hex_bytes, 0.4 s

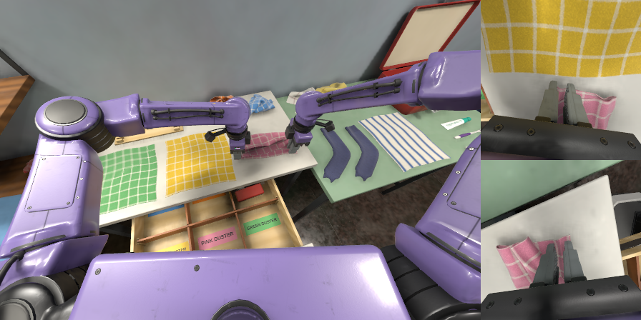R 206 518 378, 0 100 0, 10 0 -100, 14. L -12 518 349, 0 100 0, -6 0 100, 14. Base. Camera 650, 0 85 53, 100 0 0

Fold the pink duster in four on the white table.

8007CE800800800800E6E7F883E8017FB7FE7F6E6C800800800
